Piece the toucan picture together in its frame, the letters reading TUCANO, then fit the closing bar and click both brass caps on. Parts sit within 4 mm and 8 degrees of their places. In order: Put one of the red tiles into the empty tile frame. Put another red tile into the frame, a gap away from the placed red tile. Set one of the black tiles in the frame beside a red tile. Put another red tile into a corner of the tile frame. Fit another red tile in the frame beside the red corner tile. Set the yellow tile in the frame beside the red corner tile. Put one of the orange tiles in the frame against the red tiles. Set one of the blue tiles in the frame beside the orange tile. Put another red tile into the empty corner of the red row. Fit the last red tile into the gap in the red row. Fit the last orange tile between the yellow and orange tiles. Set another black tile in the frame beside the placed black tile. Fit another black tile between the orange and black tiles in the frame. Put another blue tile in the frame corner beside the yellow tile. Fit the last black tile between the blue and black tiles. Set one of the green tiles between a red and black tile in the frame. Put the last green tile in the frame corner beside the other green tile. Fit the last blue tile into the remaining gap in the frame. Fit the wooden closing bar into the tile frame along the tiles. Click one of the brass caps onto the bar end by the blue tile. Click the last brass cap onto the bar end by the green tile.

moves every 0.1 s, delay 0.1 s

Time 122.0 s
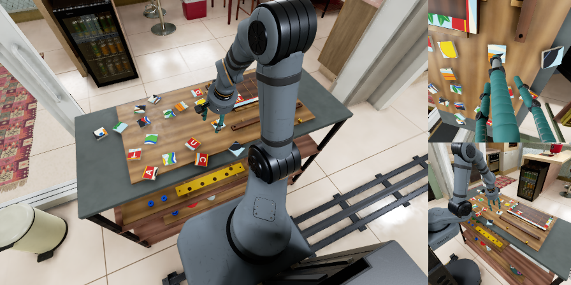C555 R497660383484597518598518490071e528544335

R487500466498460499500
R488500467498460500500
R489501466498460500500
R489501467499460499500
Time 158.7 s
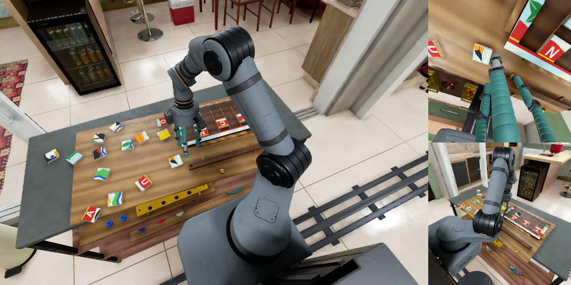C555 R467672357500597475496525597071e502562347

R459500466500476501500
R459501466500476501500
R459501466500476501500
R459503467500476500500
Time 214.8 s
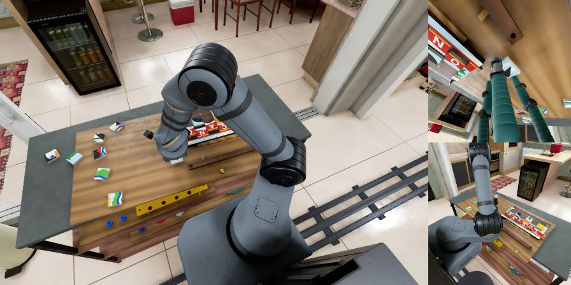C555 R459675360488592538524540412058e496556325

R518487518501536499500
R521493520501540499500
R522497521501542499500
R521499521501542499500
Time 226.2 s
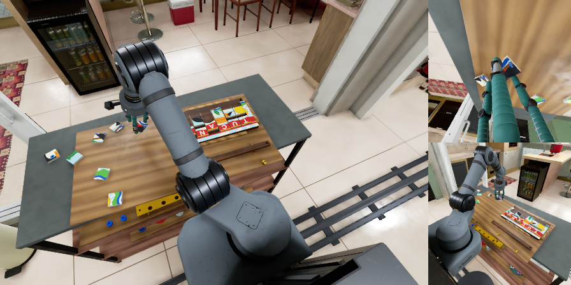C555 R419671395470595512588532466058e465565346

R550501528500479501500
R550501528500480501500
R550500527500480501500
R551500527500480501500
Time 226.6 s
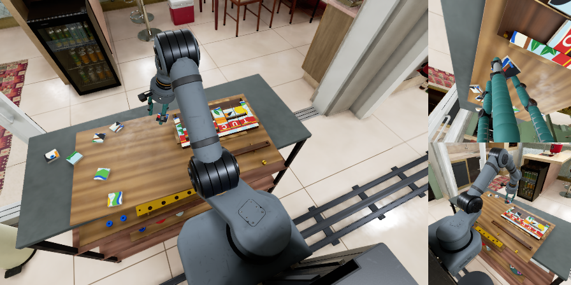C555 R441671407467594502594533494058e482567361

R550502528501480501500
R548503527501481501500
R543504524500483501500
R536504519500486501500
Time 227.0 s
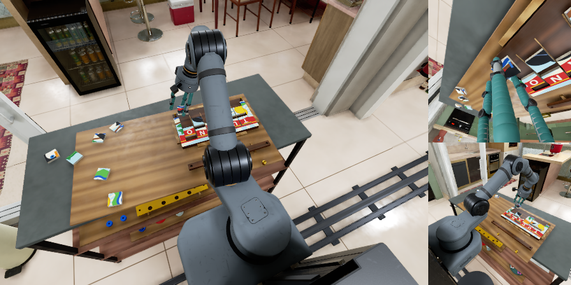C555 R462672419465594492591535521058e497575373

R524503513500491501500
R513502507500495500500
R505501503
hold
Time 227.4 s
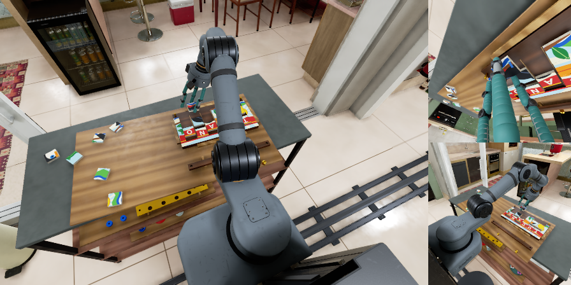C555 R469673423466593489588536530058e503580378

hold
hold
R500503500
R499507500
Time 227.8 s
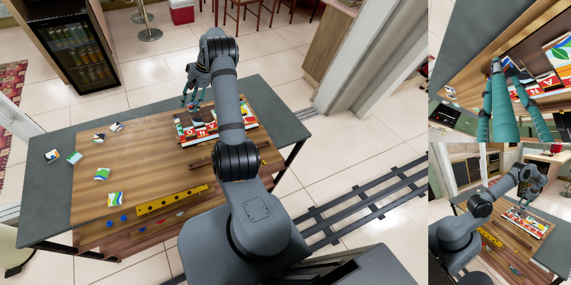C555 R469674423466593489588536530058e503580378

R499512500
R500514500
R500513500
R500508500500500500500
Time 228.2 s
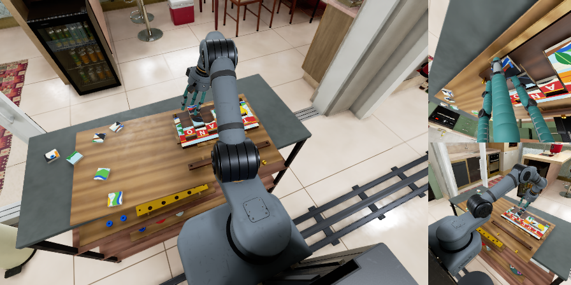C555 R469680423466593489588536530058e502583379

R501504501
R502502501500500499500
R501502499501500495500
R500503496503500492500
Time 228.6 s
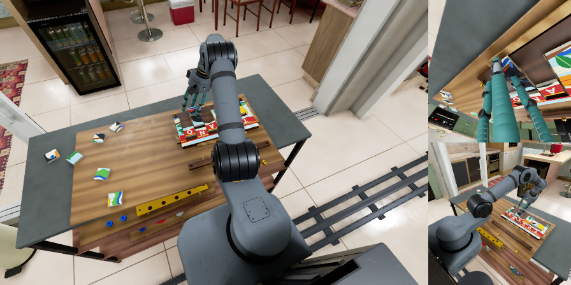C555 R470681423469594489589533530058e501584379

R500502492503500493500
R502500490501500496500
R504500491
R503500493500500500510
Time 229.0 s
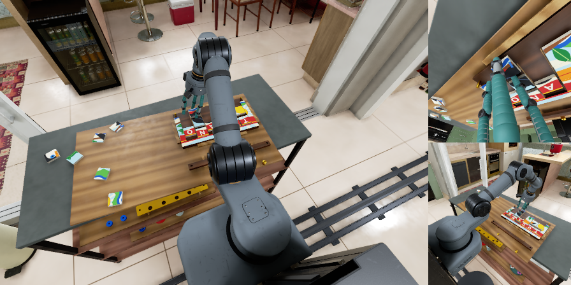C555 R471682419475597492592526531058e498579376

R501500496500500500508
hold
hold
R500500500499500500500
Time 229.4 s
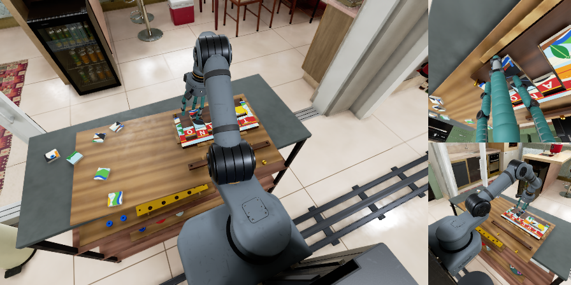C555 R471682418476597492592526531066e498578375

R500499501496500499500
R500497501493500497500
R500496501491500497500
R500497499491500497500
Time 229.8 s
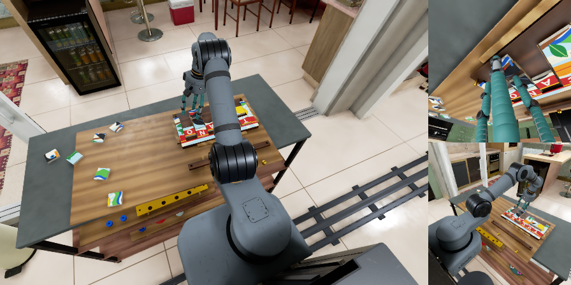C555 R471680419479596483592526528066e498584379

R502498493494500498500
R504499487
R505499486
R503500489
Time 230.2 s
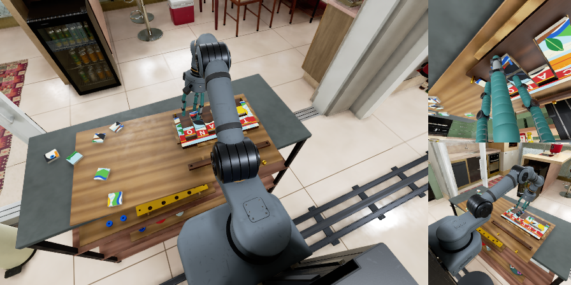C555 R472680414480595478593525527066e498584379

R502501495
hold
R500500499
hold
hold
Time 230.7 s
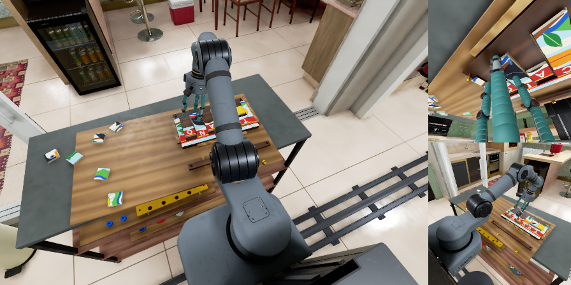C555 R473680413480596478593525527067e498582378

R499497503
R498492506
R494487504500499500500
R488485500500497500505
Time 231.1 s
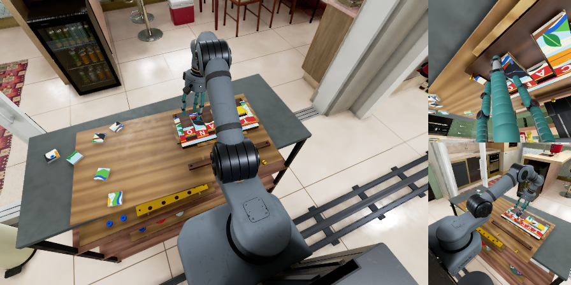C555 R471677414481595477593525528066e498583378

R477486495501495501500
R466489491502493501500
R455493489503491501500
R449497488504490502500
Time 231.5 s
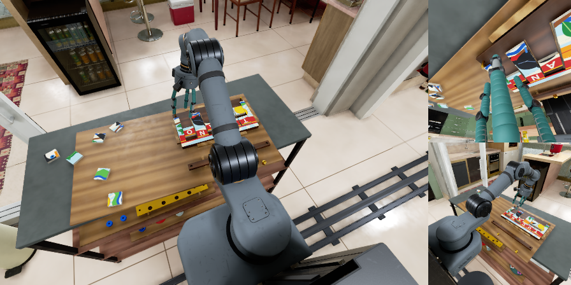C555 R457672411481596478589526538071e489581375

R446500488504489502500
R446500488503489503500
R446500487503489503500
R448500488503490503500
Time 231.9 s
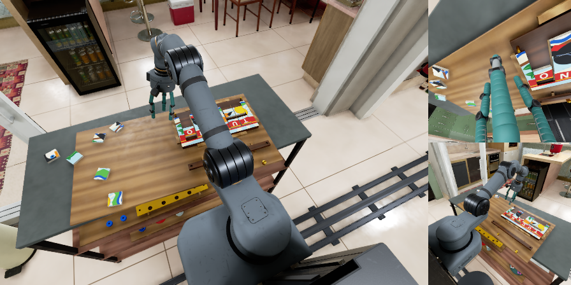C555 R434672406482596480580526554071e475585370

R453500489503491503500
R462500492503492502500
R474500495502494502500
R486500497
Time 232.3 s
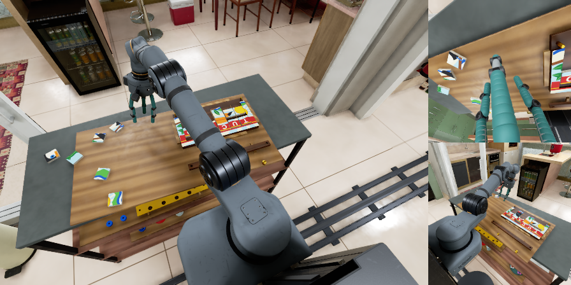C555 R417672401482596481572526564071e465594368

R494499500500499501500
hold
hold
hold
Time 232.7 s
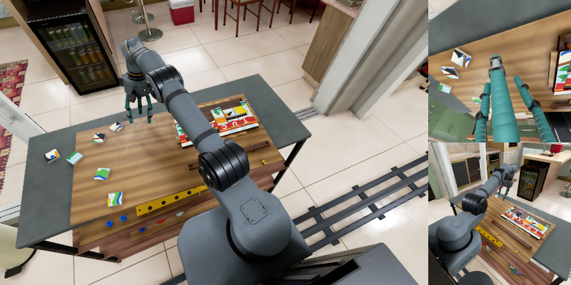C555 R415672401481596481571527565071e464596367

R501500500
hold
B500503500
B500509500
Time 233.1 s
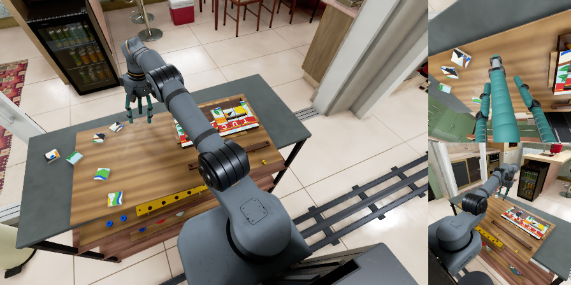C555 R415671401481596481571527565071e463596367

B500518500
B500528500
B500537500
B500544500
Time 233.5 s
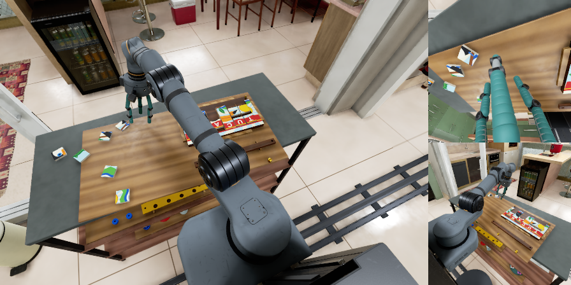C555 R415671401481596481571527565071e463596367

B500551500
B500557500
B501561500
B501565500
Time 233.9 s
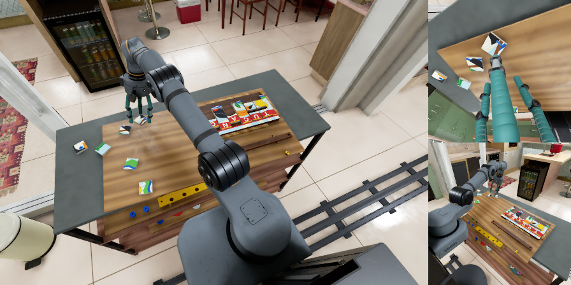C555 R415671401481596481571527565071e464596368

B500567500
B500568500
B500567500
B500565500
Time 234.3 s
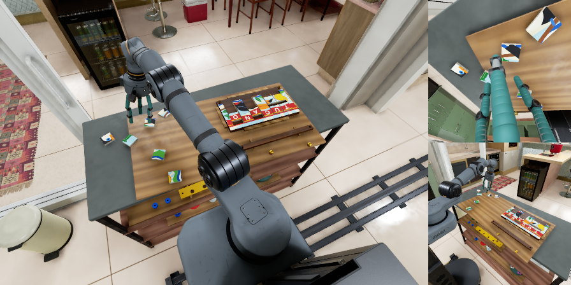C555 R415671401481596481571527565071e464596368

B501561500
B501556500
B500551500
B500544501
